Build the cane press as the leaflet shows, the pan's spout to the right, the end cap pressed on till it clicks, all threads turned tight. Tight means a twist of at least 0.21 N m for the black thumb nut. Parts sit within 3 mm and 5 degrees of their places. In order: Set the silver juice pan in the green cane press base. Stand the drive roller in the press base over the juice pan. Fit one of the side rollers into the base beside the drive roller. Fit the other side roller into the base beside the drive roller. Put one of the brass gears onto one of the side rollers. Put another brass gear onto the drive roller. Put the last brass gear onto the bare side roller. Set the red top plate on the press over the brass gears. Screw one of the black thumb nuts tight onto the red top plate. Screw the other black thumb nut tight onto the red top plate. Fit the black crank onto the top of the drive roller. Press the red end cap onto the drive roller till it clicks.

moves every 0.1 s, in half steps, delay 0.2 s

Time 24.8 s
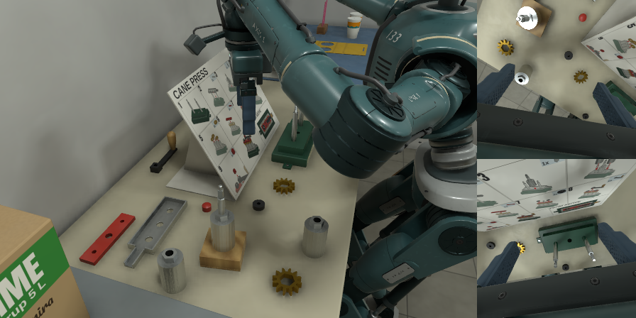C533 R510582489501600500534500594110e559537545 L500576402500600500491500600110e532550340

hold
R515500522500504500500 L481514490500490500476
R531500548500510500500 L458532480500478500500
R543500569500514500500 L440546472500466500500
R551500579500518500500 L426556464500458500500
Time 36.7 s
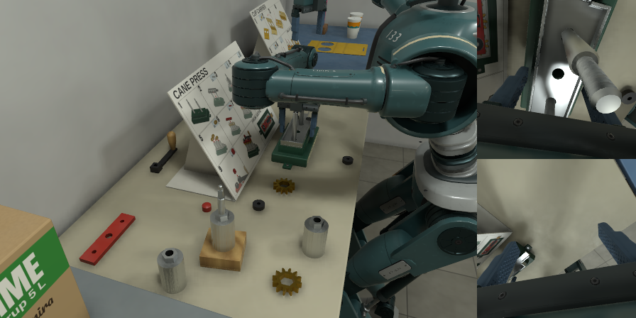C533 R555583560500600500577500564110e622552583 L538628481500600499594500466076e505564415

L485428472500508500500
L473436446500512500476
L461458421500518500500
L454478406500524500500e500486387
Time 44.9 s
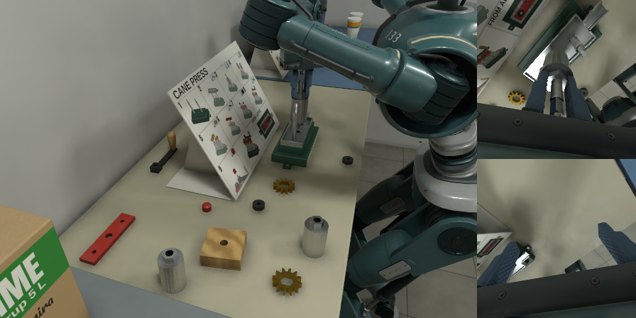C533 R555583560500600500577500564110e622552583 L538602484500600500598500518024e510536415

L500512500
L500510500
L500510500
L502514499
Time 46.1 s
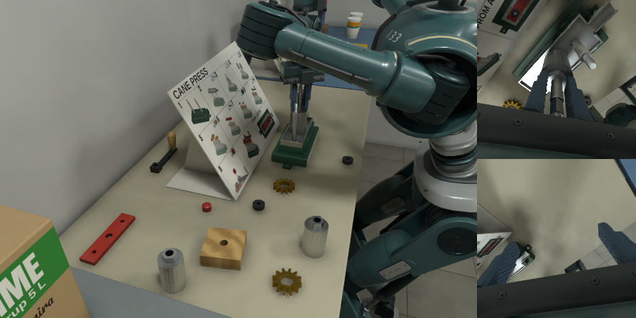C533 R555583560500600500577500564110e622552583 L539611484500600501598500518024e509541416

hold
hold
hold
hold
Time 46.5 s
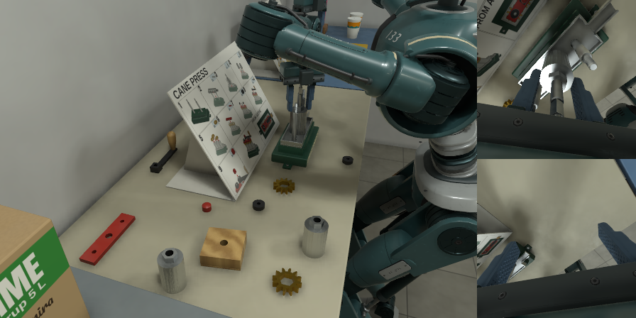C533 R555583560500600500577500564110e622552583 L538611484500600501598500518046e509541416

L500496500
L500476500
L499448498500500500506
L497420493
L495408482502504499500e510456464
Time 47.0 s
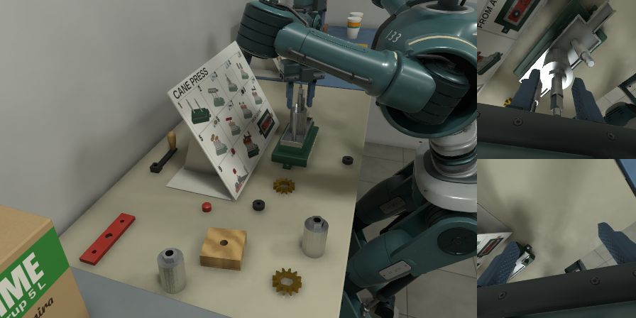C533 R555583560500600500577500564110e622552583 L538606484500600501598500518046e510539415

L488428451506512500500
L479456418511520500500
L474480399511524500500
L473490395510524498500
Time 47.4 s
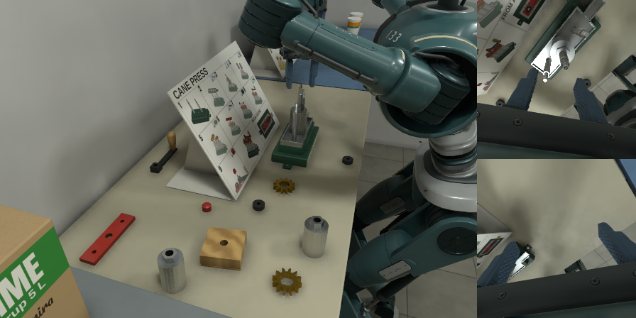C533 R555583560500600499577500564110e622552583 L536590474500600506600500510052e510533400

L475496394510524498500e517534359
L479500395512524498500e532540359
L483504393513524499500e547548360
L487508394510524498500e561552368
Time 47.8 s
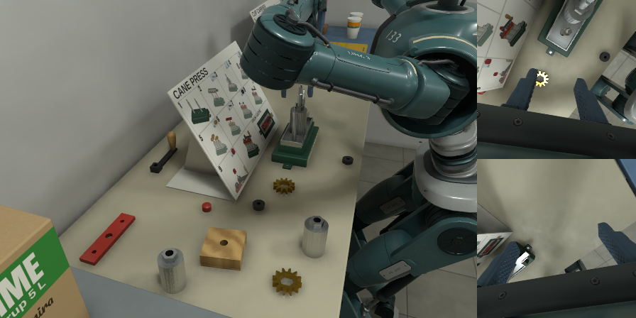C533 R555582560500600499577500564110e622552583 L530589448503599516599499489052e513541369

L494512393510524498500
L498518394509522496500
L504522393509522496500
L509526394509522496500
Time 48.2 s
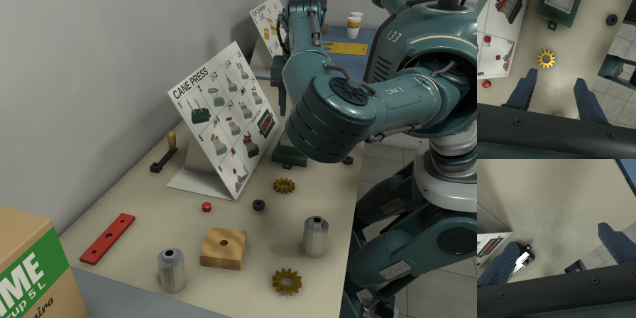C533 R555583560500600499577500564110e622552583 L529592424508597524596499472052e530553341

L509530396509522496500
L511532395507520495500
L512530397507520497500e629540462
L511532400509520496500e619540476
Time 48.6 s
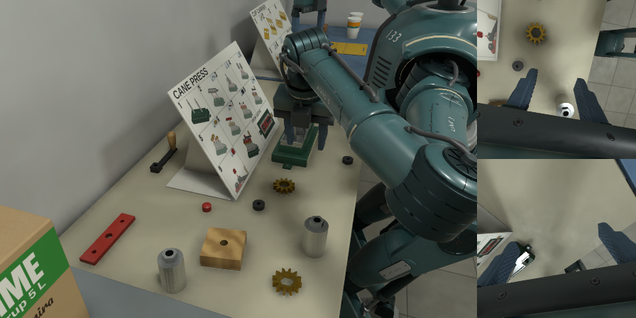C533 R555583560500600499577500564110e622552583 L531597404513595528591499459052e558564325

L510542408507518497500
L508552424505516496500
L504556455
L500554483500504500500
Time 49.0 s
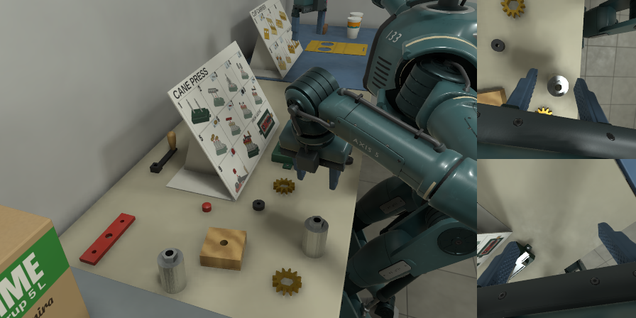C533 R555582560500600500577500564110e622552583 L534608383520593532585500447052e581570321

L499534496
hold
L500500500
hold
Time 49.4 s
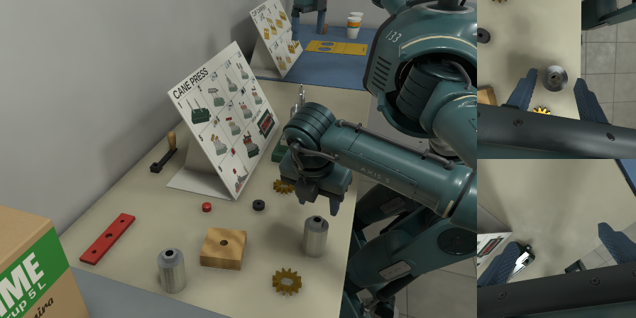C533 R555583560500600500577500564110e622552583 L534614382520593532584500446052e584570322

hold
L489500500496486500500
L481500501489472500500
L470500501484460502500e481502501
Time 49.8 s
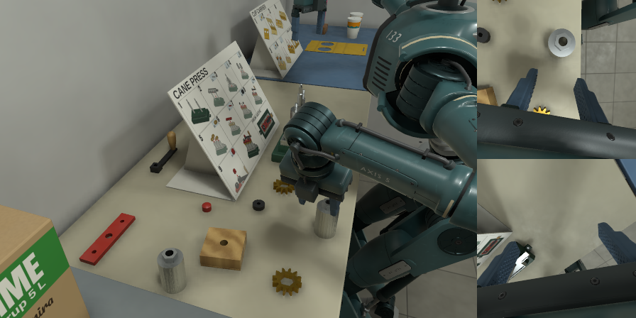C533 R555583560500600500577500564110e622552583 L533614382519593531586499449052e583570321

L463498499481450501500
L463498497479444502500
L463500499477444502500
L468498499478444500500
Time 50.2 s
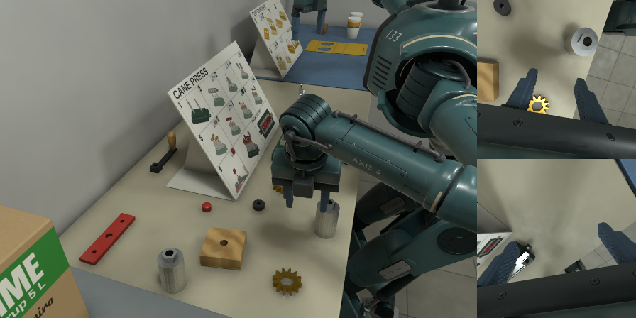C533 R555583560500600500577500564110e622552583 L526614382509597523598495482052e578569321

L471498498478442498500
L480498499480444497500
L489496504479444495500
L498494507480442493500
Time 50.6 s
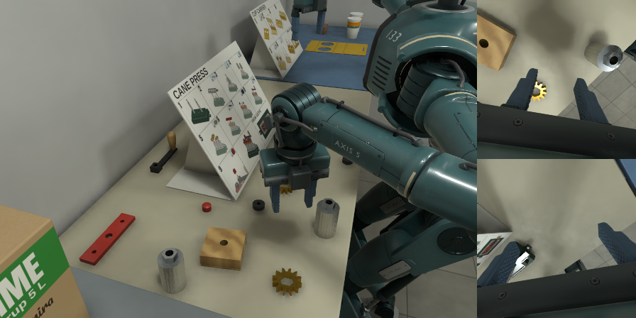C533 R555583560500600500577500564110e622552583 L520613382503599510597495525052e569566322

L508494510481442490500
L519494510482444487500
L528494513484444487500
L539494517485442484500
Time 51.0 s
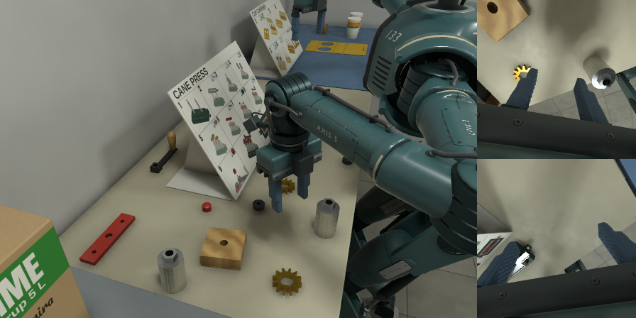C533 R555583560500600500577500564110e622552583 L522612384509600498577495563052e560564324

L546492519487442482500
L549492522487444482500
L552492523487444482500
L552492523489444483500
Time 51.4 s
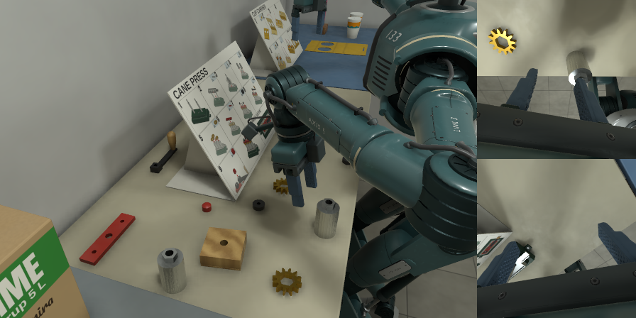C533 R555583560500600500577500564110e622552583 L531610388523597494543495590052e554563326

L549494522489448483500
L536512516493462488500
L521530511495478493500
L510524505499490496500
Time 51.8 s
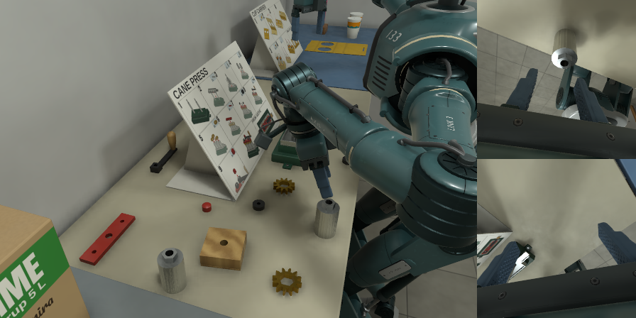C533 R555583560500600500577500564110e622552583 L541610393536593498508499600052e553563326

hold
hold
L498500501500500500500
hold
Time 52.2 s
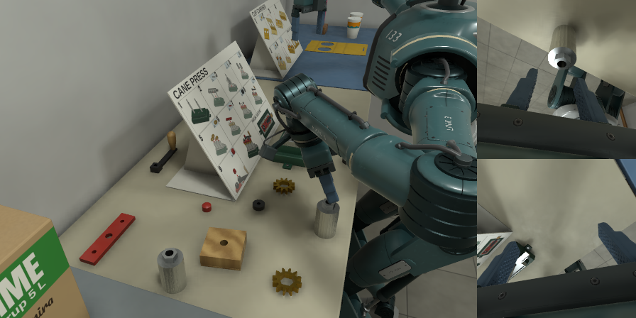C533 R555583560500600500577500564110e622552583 L542613394537593499504500600052e554563326

L500502500
L503516503
L505528507
L503532507
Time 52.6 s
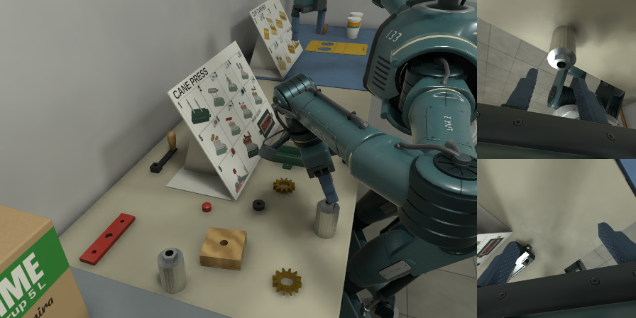C533 R555583560500600500577500564110e622552583 L542615394537593499504500600052e553563326

L502530506
L501528502
L500524500
L500514500
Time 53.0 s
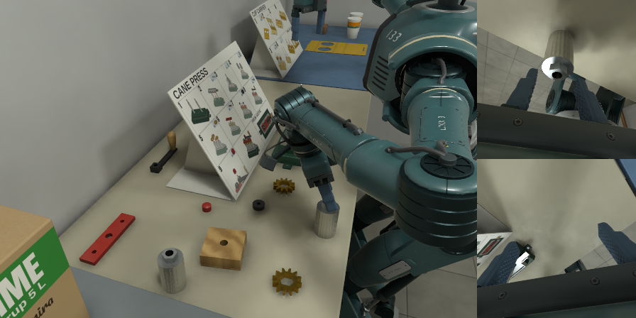C533 R555583560500600500577500564110e622552583 L542622395538593499504500600052e552564327

hold
L500500500
L500500500500500500460
hold
hold
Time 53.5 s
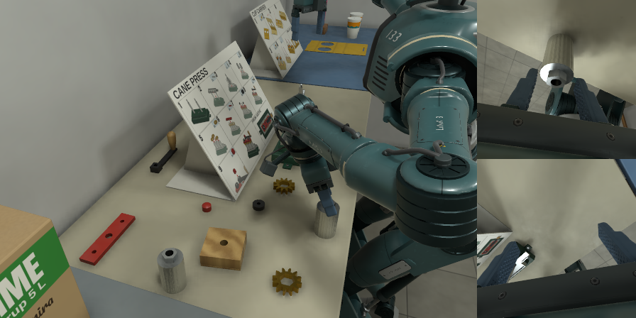C533 R555583560500600500577500564110e622552583 L542623395537593499504500600051e552564327

hold
hold
hold
L500496500
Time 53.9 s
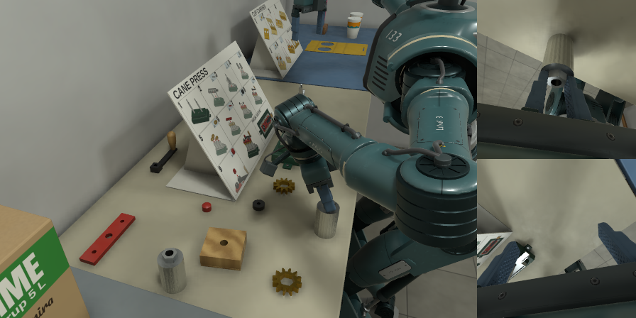C533 R555583560500600500577500564110e622552583 L542623395537593499504500600024e552564327

L500480500
L500458504
L499442526500508500500
L500430551500518500500
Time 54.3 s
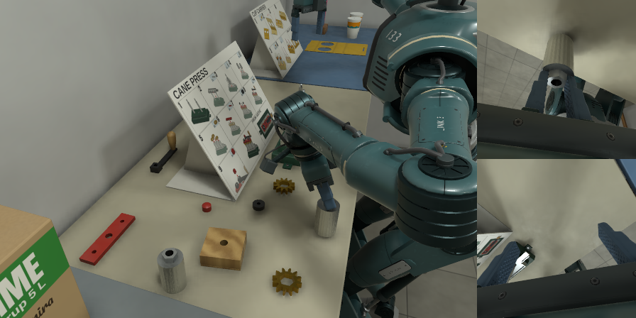C533 R555582560500600500577500564110e622552583 L542618396537593499504500600024e552564327

Re502500499 L500424568500522500500e401476559
L501422577500524500500
L499422577500524500500
L502422578500526500500
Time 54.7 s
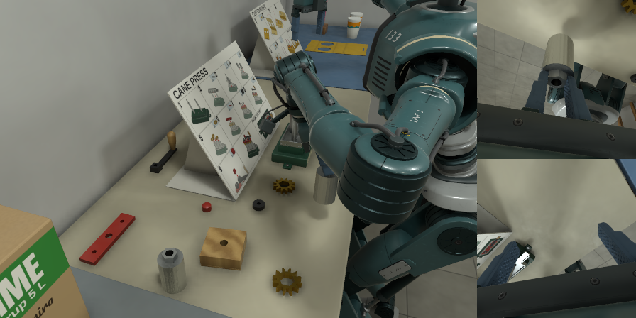C533 R555582560500600500577500564110e622552583 L543601411536593492521500598024e532559339

L501422581500526500500
L501422581500524500500
L500426584500526500500e451444608
L501430587500528500500e462444615
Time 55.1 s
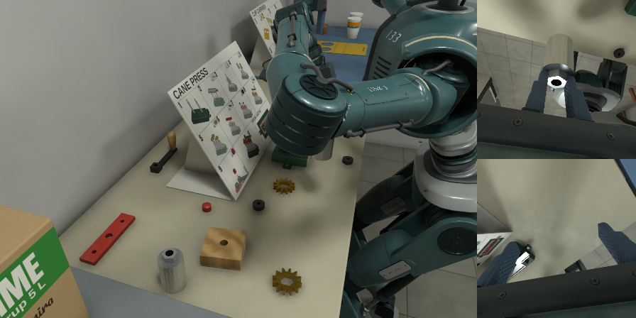C533 R555583560500600500577500564110e622552583 L543587426535593486537500593024e515549360

L501438592500528500500e474450617
L501446598502530499500e484456622
L500456601502532499500
L501464604500532500500e506464622
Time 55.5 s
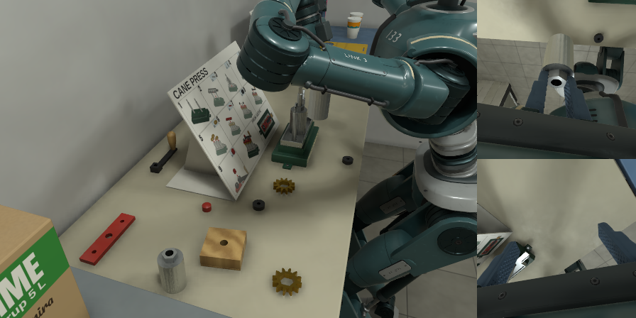C533 R555583560500600500577500564110e622552583 L543573446531593479556500583024e509538386

L500474607500534500500e520460621
L501482609500534500500e533460616
L499488610500534500500e543464614
L499494610502534499500e555466610
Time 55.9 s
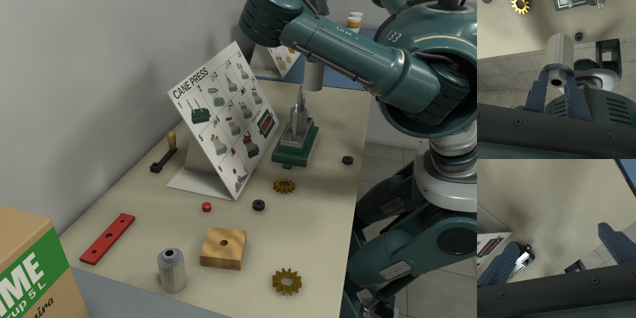C533 R555583560500600500577500564110e622552583 L543567472524593471577500564024e513530413

L498502601502532499500e553484600
L498514584501526502500e547498585
L497532555501518502500e531502554
L496546529500510500500e513508527
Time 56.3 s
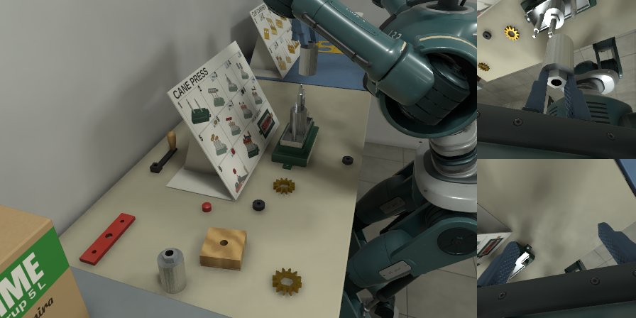C533 R555583560500600500577500564110e622552583 L543569492517593466589500545024e524526435

L495550510e497516510
L497546503
L500526500
L499506498
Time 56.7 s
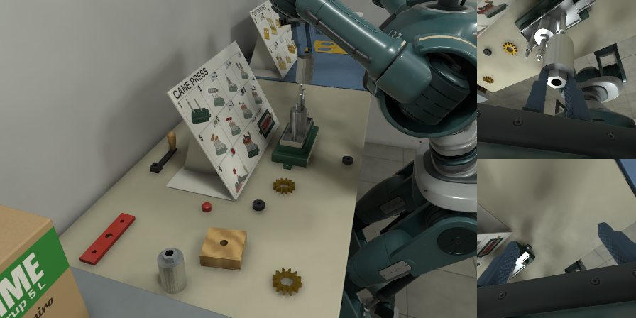C533 R555583560500600500577500564110e622552583 L543579495516593466590500543024e525529439

hold
hold
L500506500
L502514499
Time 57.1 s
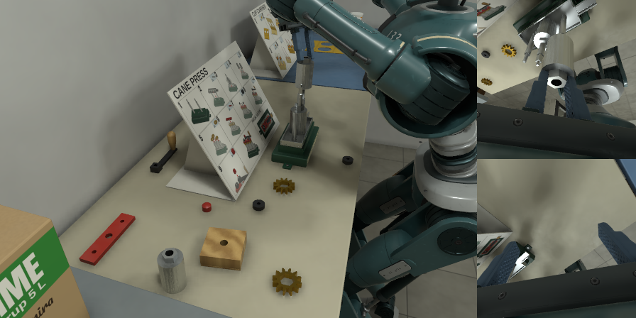C533 R555583560500600500577500564110e622552583 L543580495516593466590500543024e524529439

L502516499
L500514500
L500520500
L500526500
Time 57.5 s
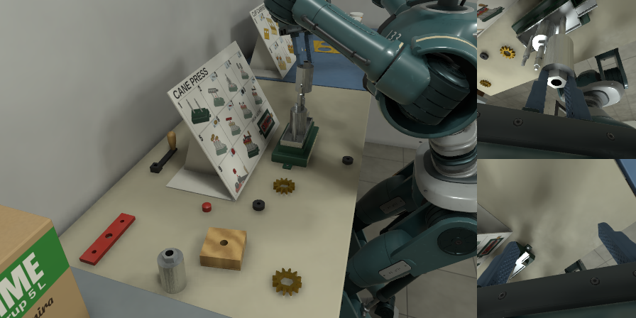C533 R555583560500600500577500564110e622552583 L543583495516593466590500543024e523531439

L500522500
L500516500
L502516499
L502516499
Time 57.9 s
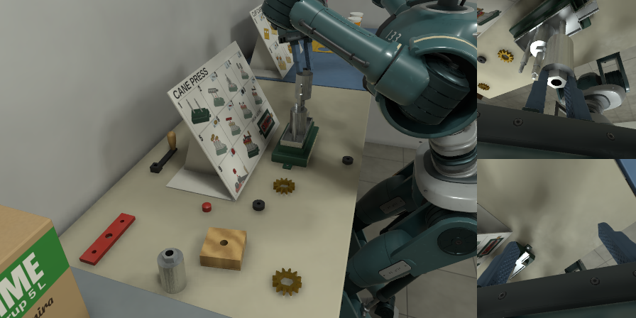C533 R555583560500600500577500564110e622552583 L543589495516593466590500543024e522534439

L500510500
hold
hold
hold
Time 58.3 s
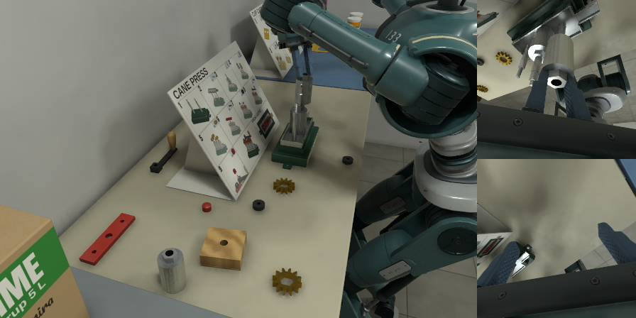C533 R555583560500600500577500564110e622552583 L543591494516593466590500543024e522535439

hold
hold
L500496500
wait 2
L500518500e499502498
L500540500e496512501
L500554500e493524503
L502556499e491528505
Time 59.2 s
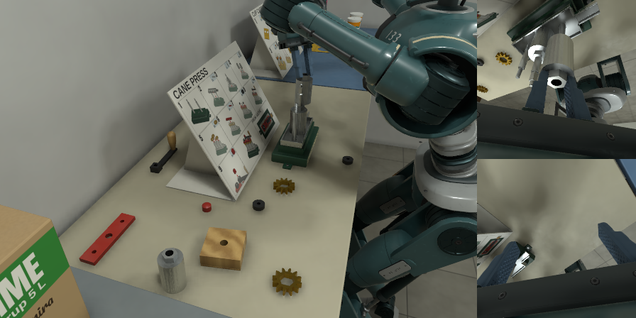C533 R555583560500600500577500564110e622552583 L543594494516593466590500543024e521536440

L502552499e493524505
L500542500e495520504
L500530500e497516503
L500518500e498510501
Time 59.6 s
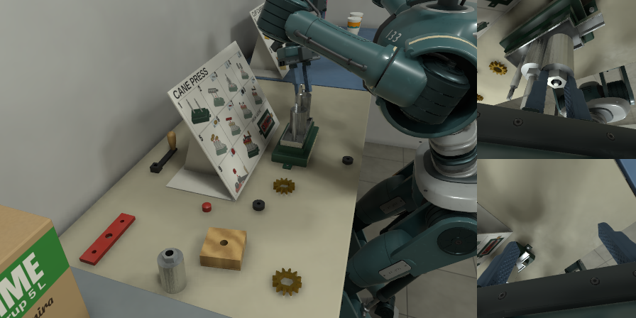C533 R555582560500600500577500564110e622552583 L543606494516593466590500543024e520542441

L500506500e500502500
hold
hold
hold
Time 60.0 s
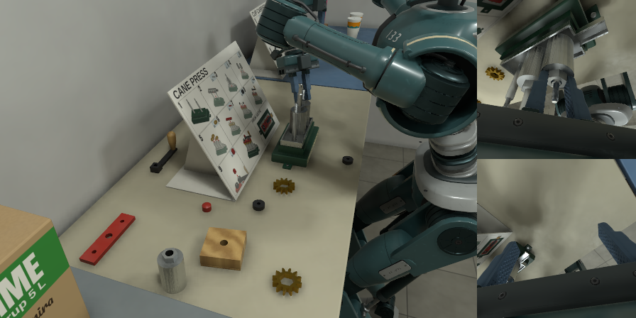C533 R555583560500600500577500564110e622552583 L543610494516593466590500543024e519543441

L500500500502500499516
hold
hold
hold
L500488500
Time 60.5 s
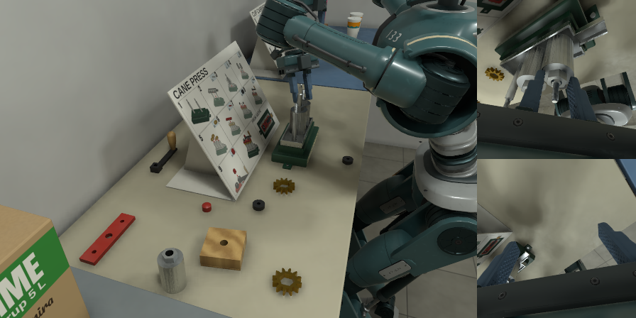C533 R555583560500600500577500564110e622552583 L543610494516593467590499543040e519543441

L500462500
L500432500500500500512
L500406500e514454492
L492404484500504500500e509448477
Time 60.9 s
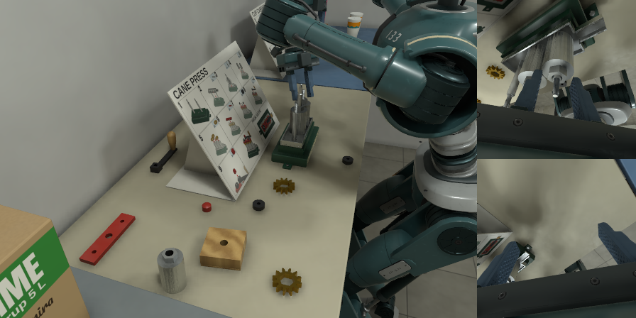C533 R555583560500600500577500564110e622552583 L543602494516593467590499543042e520540440

L476418460503508501500
L460450434504512500500
L449488417505514502500
L444514408507516502500e462500399
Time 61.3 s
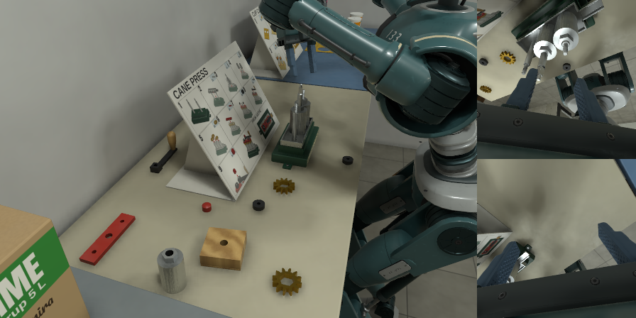C533 R555583560500600500577500564110e622552583 L540585489514594468592499539052e518531430

L444524404507518502500e466506393
L445524406507518502500e473514395
L443524406507518502500e479522395
L443524406507518502500e488522391
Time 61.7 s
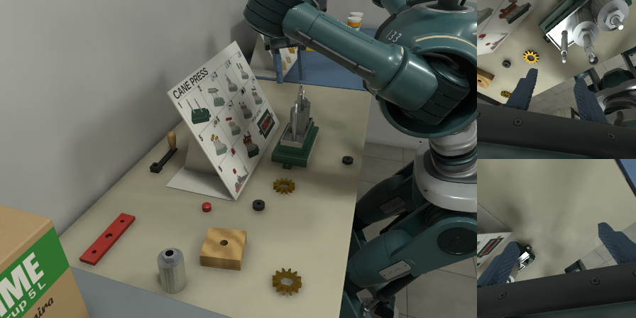C533 R555583560500600500577500564110e622552583 L526589466509596472597499526052e511532407

L443522406507516502500e497522392
L445522407507516502500e504526393
L443522406506518500500e513530392
L444520408506518500500e521532398
